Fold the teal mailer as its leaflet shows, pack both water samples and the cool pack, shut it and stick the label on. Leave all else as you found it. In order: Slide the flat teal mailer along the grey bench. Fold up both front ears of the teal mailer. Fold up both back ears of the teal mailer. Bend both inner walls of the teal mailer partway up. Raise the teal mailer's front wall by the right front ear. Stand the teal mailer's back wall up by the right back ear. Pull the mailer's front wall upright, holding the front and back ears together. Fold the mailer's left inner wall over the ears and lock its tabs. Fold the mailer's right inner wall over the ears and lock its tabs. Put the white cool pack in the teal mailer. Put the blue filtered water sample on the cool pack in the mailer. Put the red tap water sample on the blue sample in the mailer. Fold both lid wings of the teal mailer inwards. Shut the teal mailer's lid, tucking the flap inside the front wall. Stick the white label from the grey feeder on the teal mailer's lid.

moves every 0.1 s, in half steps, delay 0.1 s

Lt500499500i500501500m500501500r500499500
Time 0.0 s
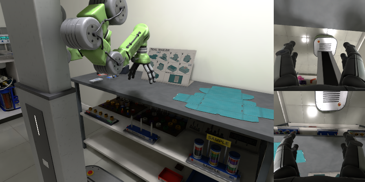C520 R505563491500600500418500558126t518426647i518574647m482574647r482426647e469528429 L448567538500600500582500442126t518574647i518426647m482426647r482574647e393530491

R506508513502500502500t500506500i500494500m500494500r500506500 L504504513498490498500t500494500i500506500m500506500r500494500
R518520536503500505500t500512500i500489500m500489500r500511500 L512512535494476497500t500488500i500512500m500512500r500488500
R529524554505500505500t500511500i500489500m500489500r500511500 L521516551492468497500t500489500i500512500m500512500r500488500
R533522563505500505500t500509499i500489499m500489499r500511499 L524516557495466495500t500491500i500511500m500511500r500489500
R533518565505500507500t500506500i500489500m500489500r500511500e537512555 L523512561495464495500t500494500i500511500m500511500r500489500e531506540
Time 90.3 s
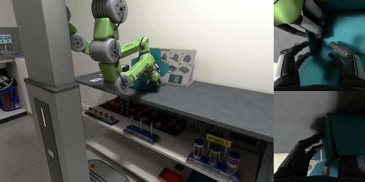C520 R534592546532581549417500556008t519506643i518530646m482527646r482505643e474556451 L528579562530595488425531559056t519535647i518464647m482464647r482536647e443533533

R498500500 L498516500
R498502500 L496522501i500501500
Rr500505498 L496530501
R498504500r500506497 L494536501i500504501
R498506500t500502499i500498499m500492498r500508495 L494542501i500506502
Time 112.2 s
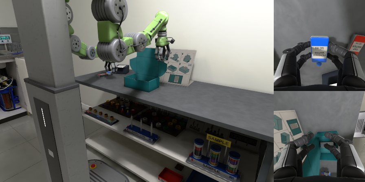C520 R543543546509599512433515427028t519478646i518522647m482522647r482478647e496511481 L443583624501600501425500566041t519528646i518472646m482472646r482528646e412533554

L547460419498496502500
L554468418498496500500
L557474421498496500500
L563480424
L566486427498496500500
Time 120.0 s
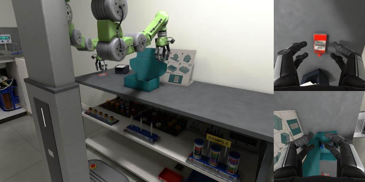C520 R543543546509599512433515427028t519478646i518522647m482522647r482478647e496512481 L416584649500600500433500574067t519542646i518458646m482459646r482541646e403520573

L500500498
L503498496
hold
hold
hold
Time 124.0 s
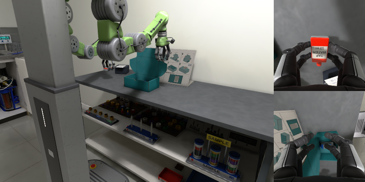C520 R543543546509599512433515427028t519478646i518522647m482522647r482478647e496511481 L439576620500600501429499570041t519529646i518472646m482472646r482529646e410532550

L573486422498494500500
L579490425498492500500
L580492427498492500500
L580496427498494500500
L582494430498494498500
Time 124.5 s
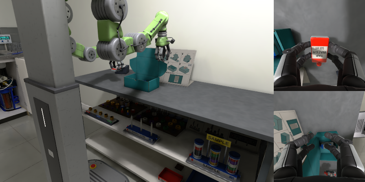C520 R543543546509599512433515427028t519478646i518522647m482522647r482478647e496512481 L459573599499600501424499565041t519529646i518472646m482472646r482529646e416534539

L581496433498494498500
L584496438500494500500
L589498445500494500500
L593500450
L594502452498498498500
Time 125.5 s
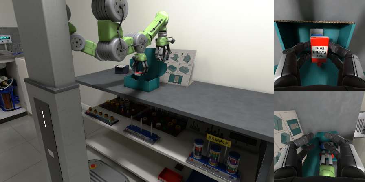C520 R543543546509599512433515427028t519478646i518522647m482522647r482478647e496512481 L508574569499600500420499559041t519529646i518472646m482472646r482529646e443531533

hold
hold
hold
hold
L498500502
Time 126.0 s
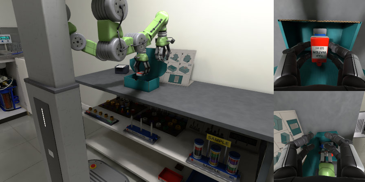C520 R543543546509599512433515427028t519478646i518522647m482522647r482478647e496512481 L508574569500600500420500559041t519529646i518472646m482472646r482529646e443531533

L495500503
hold
hold
hold
L502526502
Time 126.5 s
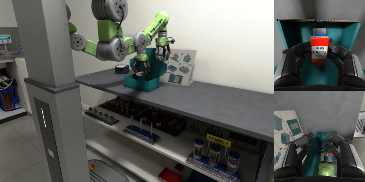C520 R543543546509599512433515427028t519478646i518522647m482522647r482478647e496512481 L508574570500600500420500559041t519529646i518472646m482472646r482529646e443531534

L503550505
L501552504
L500540502
L496530499
L496520497t500491498i500514496m500514496r500485496
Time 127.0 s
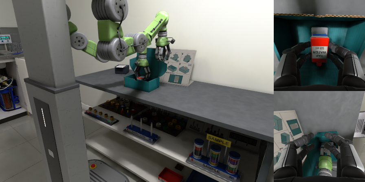C520 R543543546509599512433515427028t519478646i518522647m482522647r482478647e496512481 L509584571499600500420500559041t519529646i518472646m482472646r482529646e442534534

L496510497t500497499i500505499m500505499r500495499
L498504500t500501500i500499500m500499500r500501500
L498500500t500501500i500499500m500499500r500501500
Lt500502500i500498500m500498500r500502500
Lt500502500i500498500m500498500r500502500
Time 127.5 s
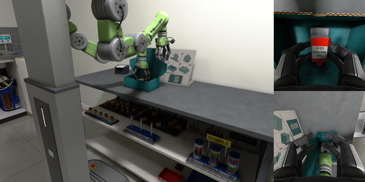C520 R543543546509599512433515427028t519478646i518522647m482522647r482478647e496512481 L509588571500600500420500559045t519531646i518470646m482470646r482531646e442535533

Lt500506500i500494500m500494500r500506500
Lt500508500i500491500m500491500r500509500
hold
Lt500504501i500494501m500494501
hold
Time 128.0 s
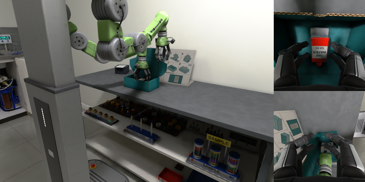C520 R543543546509599512433515427028t519478646i518522647m482522647r482478647e496512481 L509588571500600500420500559061t519539646i518462646m482462646r482539646e442535533

L496488499
L496472497
L495458495
L495452495
L492450497500502500500t499494500i500506500m500506500r500494501
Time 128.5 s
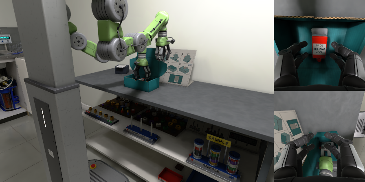C520 R543543546509599512433515427028t519478646i518522647m482522647r482478647e496512481 L508580570500600500420500559065t519540647i518459647m482459647r482540646e442533533

L488450500502508500500t499489500i500511500m500511500r500489501
L481454505502518500500t500488500i500512500m500512500r500488501
L474458509504530501500t500487500i500512500m500512500r500488500
L467464512504536503500t500497499i500504499m500503499r500497499
L465468516504536503500t500493498i500511497m500511497r500490497
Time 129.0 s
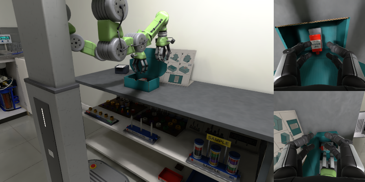C520 R543543546509599512433515427028t519478646i518522647m482522647r482478647e496512481 L503568572500600503433498575036t518525647i518473647m482473647r482526647e439530533

L462472519504536501500t500497500i500504500m500505500r500496500
L460476521504536501500t500496499i500505499m500505499r500495499
L460478519504538501500t500492498i500510498m500510498r500489498
L458478521504538501500t500499500i500501500m500501500r500499500
L458478519506536501500t500496500i500506499m500506499r500494499
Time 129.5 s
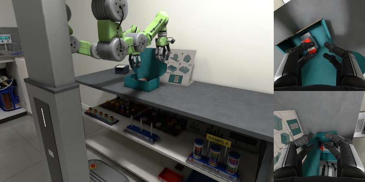C520 R543543546509599512433515427028t519478646i518522647m482522647r482478647e496512481 L494562577502600506460495592020t518518645i518482645m482482645r482517645e434528533

L460478519506536503500t500505502i500495502m500495502r500506502
L460478519504536503500
L460478521504536501500t500504501
L462476521504536501500
L461474523504538501500
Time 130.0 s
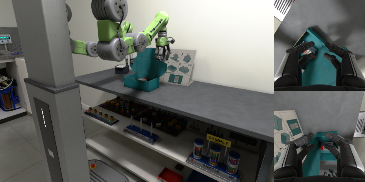C520 R543543546509599512433515427028t519478646i518522647m482522647r482478647e496512481 L483556583504599509494491599027t518522647i518479646m482479646r482522646e426525533

L465474524506538501500
L471472527506536501500
L479468529504536501500
L488466530504536501500
L495468530506536501500
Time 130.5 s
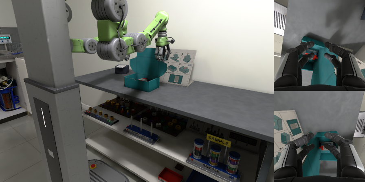C520 R543543546509599512433515427028t519478646i518522647m482522647r482478647e496512481 L476548591507599511529487595028t518522647i518478647m482478647r482522647e421520534

L499470528506536501500
L501478518504528501500
Le499472504
L498496500
L498498498500500500500
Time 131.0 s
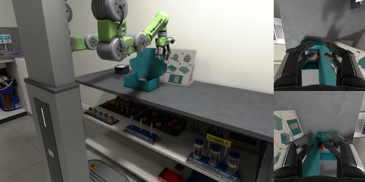C520 R543543546509599512433515427028t519478646i518522647m482522647r482478647e496512481 L476543597509599513550484585028t518522647i518478647m482478647r482522647e422515538

hold
hold
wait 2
L499498496
hold
hold
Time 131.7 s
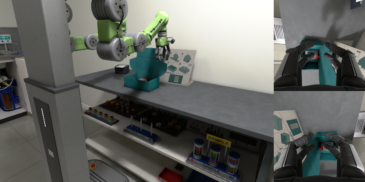C520 R543543546509599512433515427028t519478646i518522647m482522647r482478647e496512481 L476543596509599513550484585028t518522647i518478647m482478647r482522647e422514538

hold
R507494528495496503500t500501500i500499500m500499500r500501500 L531494522493506505500t500499500i500501500m500501500r500499500
R514488555491492506500 L561490546488512510500
R520498569488488508500 L563516546486512512500
R518520566486488508500 L546556529486512510500
R508538544491490506500 L525568509493508505500
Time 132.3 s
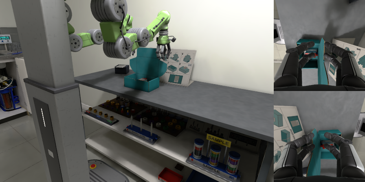C520 R546543555504600506437507423026t519479646i518521647m482521647r482478647e502505491 L485544603503600504556495583026t518521647i518479646m482479646r482521646e433506548

R495550515495494503500 L507556497498504502500t500498500i500501500m500501500r500499500
R490550498 L496532491t500495500i500505500m500505500r500495500
R492540497 L495510493502500498500t500495500
R498526498500500500500 Lt500495500i500505500m500505500r500495500
Lt500495500i500505500m500505500r500495500
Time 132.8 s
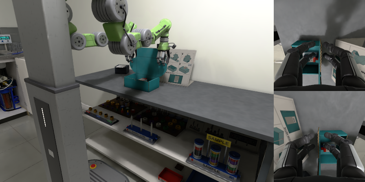C520 R546556561501600501441501420026t519479646i518521647m482521647r482479647e504508498 L488556604500600501559499580017t518516647i518483647m482483647r482517647e435511550

Lt500495500i500505500m500505500r500495500
Rt500501500i500497500m500498500r500501500 Lt500495500i500505500m500505500r500495500
Rt500504500i500494500m500495500r500505500 Lt500495500i500505500m500505500r500495500
Rt500504500m500495500 L497496495t500495500i500505500m500505500r500495500
R496498497t500505500i500494500m500494500r500505500 Lt500495500i500505500m500505500r500495500
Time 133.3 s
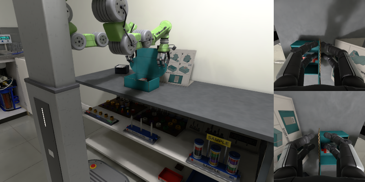C520 R547556562500600500441500420023t519480646i518519647m482519647r482480647e504508498 L489556605500600501559499580005t518510647i518489647m482489647r482511647e435511550

Rt500504500i500494500m500494500r500505500 Lt500499500i500505500m500505500r500495500
Rt500504500i500494500m500494500r500505500 Lt500496498i500505498m500505498r500495498
Rt500504500i500494500m500494500r500505500 Lt500486492i500520489m500519489r500481489
Rt500504500i500494499m500494499r500505500 Lt500476486i500532479m500532479r500468479
Rt500504500i500494499m500494499r500505500 Lt500473482i500536474m500536474r500464474
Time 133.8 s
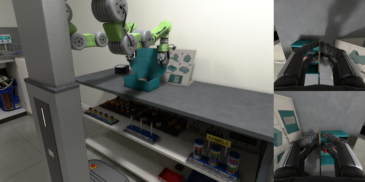C520 R547556562500600500441500420007t519487646i518510647m482511647r482487647e504508498 L489556604500600501559499581000t518507647i518493647m482493647r482507647e435511550

Rt500504500m500495500r500505500 Lt500474483m500535475r500465475
Rt500505500i500499500m500499500r500505500
Rt500507497i500489495m500489495r500511495
Rt500517491i500474485m500475485r500525486
Rt500524484i500462472m500463473r500536474
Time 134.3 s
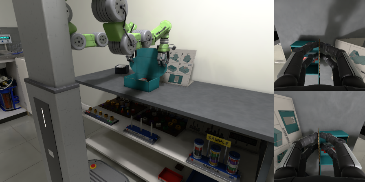C520 R547556562500600500441500420000t519492647i518507647m482507647r482492647e504508498 L489556604500600501559499580000t518506646i518493646m482494646r482506646e435511550

Rt500524484m500463473
Rm500464474
Ri500464474
R498496498t500523486
hold
R496496497
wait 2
R495498495500512500500 L495500493500488500500
R492500490500526500500 L494500491500474500500
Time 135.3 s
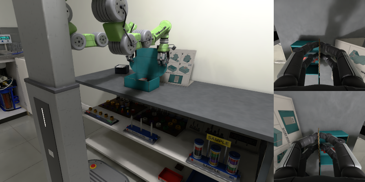C520 R546556562500600500441500420000t519493645i518505646m482506646r482493646e504508498 L489556604500600501559499580000t518506646i518493646m482494646r482506646e435511550

R490500490502532500500 L492500486500466500500
R488498490502536500500 L492500486500464500500
R488496490500538500500 L493498484500464498500
R488496490500536500500 L495498485500462500500
R487498492500536500500 L495498485498462500500
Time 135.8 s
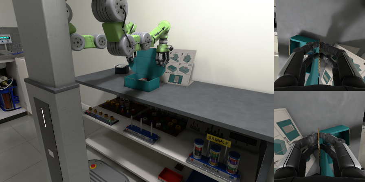C520 R544557560500600501419501441000t519493645i518505646m482506646r482493646e503511496 L487557602501600501533499594000t518506646i518494646m482494646r482506645e434514548

R487498494500538500500 L497500485498464500500
R485498493500538500500 L497500485500462500500
R485498493502536502500 L499498486500462500500
R485498493502536502500 L499498486500464500500
R485498495500538500500 L499498484500464500500e501500494
